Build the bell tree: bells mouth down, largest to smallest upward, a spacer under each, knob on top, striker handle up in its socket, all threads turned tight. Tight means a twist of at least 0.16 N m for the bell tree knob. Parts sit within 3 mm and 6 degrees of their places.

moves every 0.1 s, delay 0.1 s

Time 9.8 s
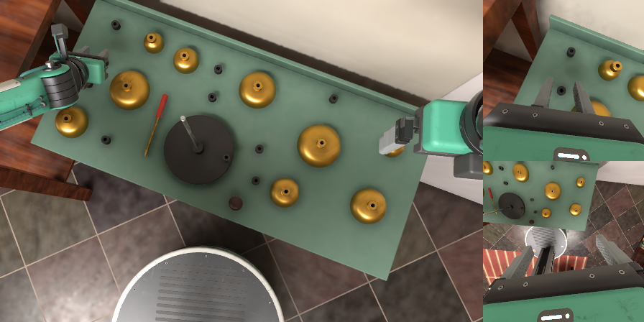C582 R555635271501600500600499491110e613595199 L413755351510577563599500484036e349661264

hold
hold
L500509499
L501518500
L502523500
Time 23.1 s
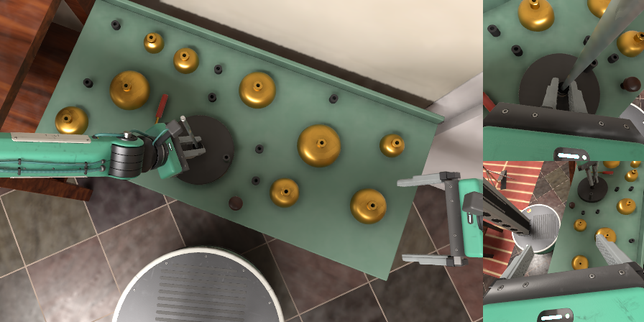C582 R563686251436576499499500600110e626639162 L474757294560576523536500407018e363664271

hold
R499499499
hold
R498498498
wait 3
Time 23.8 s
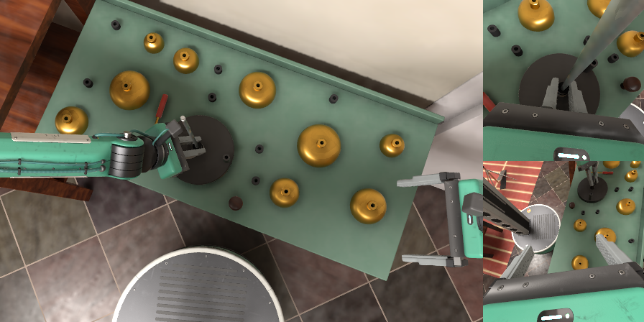C582 R563686251436577499498500600110e626639162 L474757294560576523536500407018e363664271

R497507505500500500460 L499501499500500501520
R494516512500500500460 L498501499
R490528520500500500460 L491498496
R488535525500500500460 L482494494
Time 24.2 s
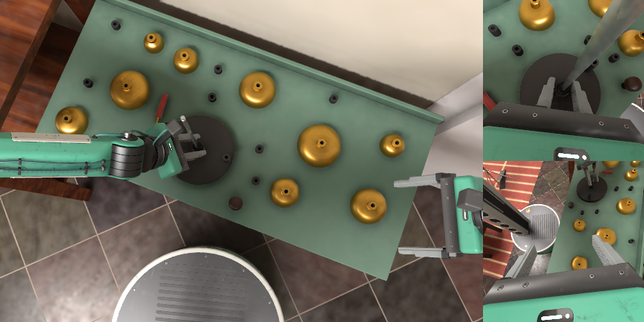C582 R562689253436576499498500600087e626638166 L474758294560577523536500407039e364664271

R485539528500500499469 L470490495500498499500
R485541530 L463489500500496499500e470489487
R485542531 L462490516500491500500e473488488
R486542531501501500500 L465492532500487500500e482492491
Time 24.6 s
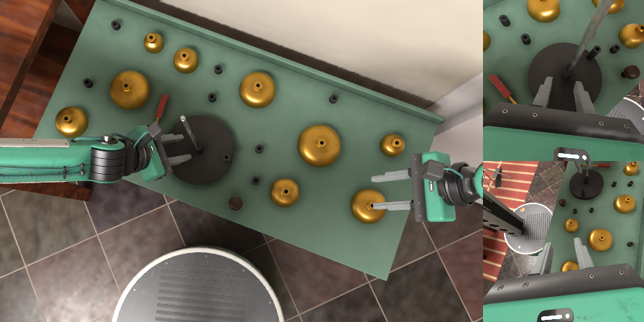C582 R557705265436577498498501600038e625634184 L463754293560576525538500408038e353661266

R486543531e488513547 L466494541500484500500e485494492
R486544531 L466494543500484500500e489495494
R485542531 L466494542500484500500e491495495
R485542531 L466493542500484500500e493496496
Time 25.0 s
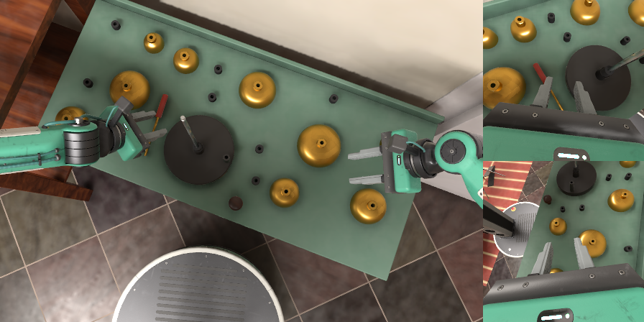C582 R551724278435576498498501600038e621638204 L449752309553577536557500418038e346659263

R486541530 L466493541501484500500e495497497
R487539529 L468494538501485500500
R489533525 L474495532500489500500
R491525518 L480496523500494500500
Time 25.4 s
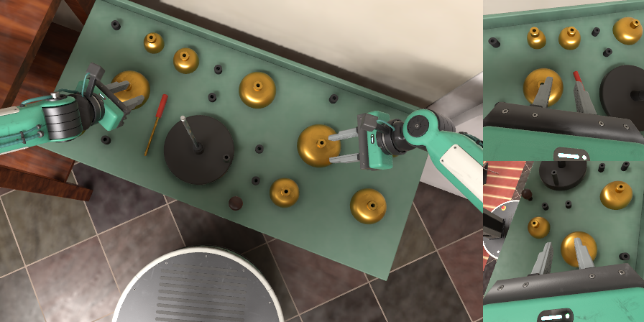C582 R545741291435576498498501600038e612647221 L435749326543576548574500433038e343657261

R495513509 L489497512
hold
hold
L500499499
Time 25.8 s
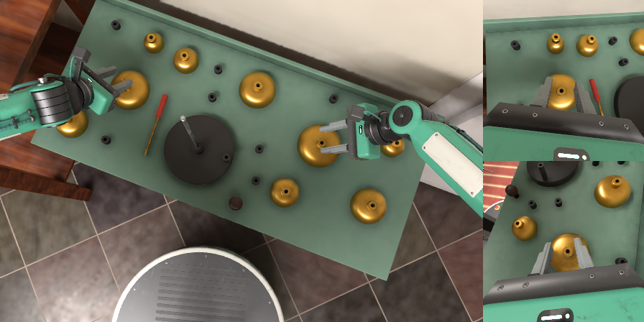C582 R543749297435576499499500600038e608653226 L430749333541577550577500437038e343655261

R500499500
R500501500
R499508501
R498516502
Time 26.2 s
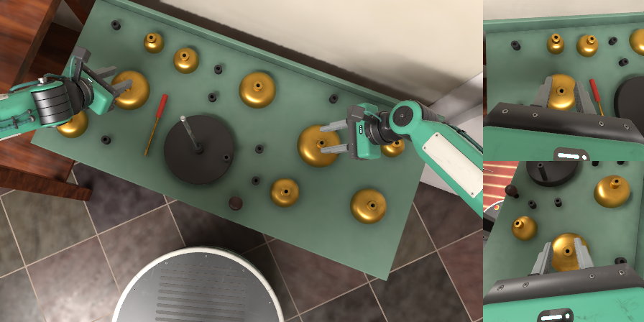C582 R543749297436576499499500600038e608653226 L430749333541577550577500437038e343655261

R498520502e490513510
R499520501
R500517500
R500513499
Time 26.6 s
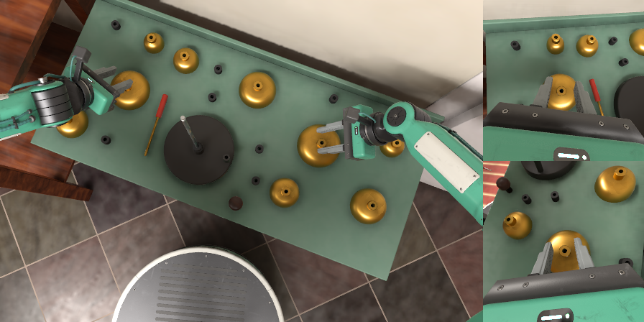C582 R542757298435576499499501600038e605658229 L430749333541577550577500437038e343655261

R499507499
hold
hold
hold
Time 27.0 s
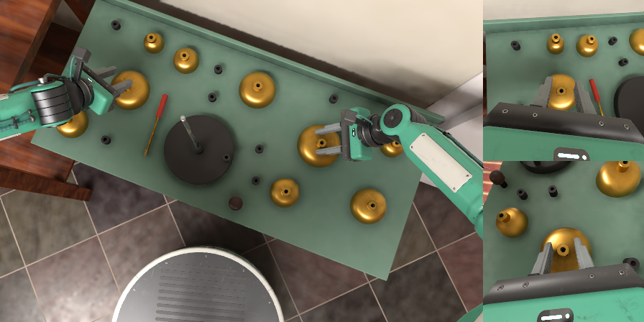C582 R542760298435576499499500600038e604660229 L430749333541577550577500437038e343655261

R500499499500500500462
hold
hold
hold
R500494499
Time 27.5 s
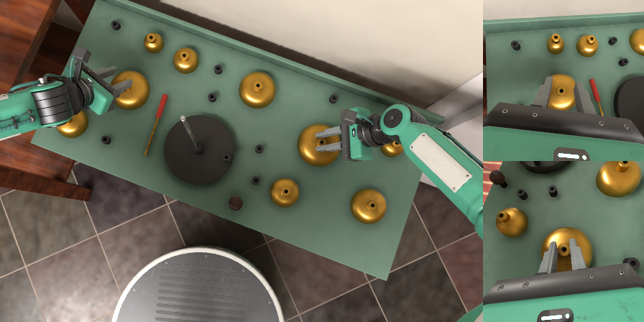C582 R543760298435576499499500600022e604660229 L430749333541577550577500437038e343655261

R499484499
R496469500
R491456499
R484448498
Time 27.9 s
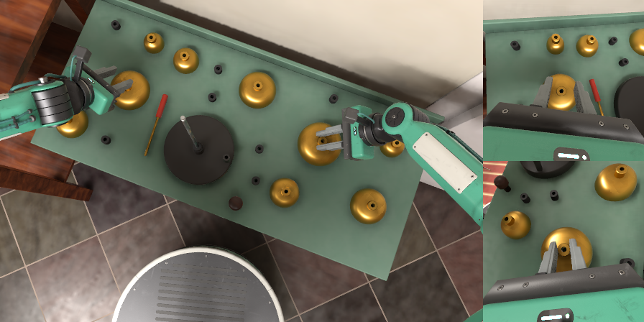C582 R542755298436576499499500600022e606657228 L430749333541577550577500437038e343655261

R476447498e504472501
R472448499e501472504
R469449499e499473505
R470451498e498476505
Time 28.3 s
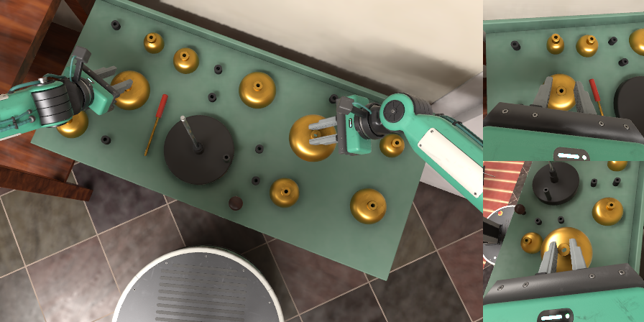C582 R533734297436577499499500600022e609645227 L430749333541577550577500437038e343655261

R470450499e497476507
R469449498e494476508
R469450498e494476507
R470449498e493476507
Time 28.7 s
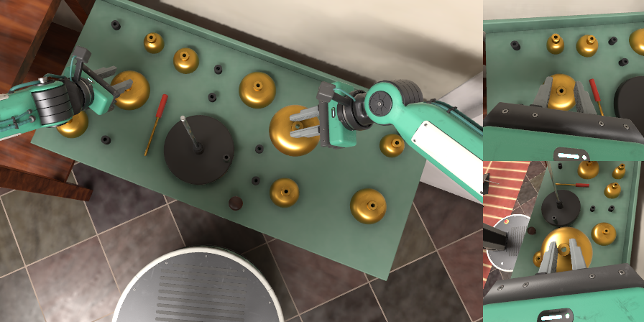C582 R521714297436577499499500600022e608634229 L430749333541576550577500437038e343655261

R470448498e491474508
R470449498e489476510
R470450498e488477510
R469452498e486477511
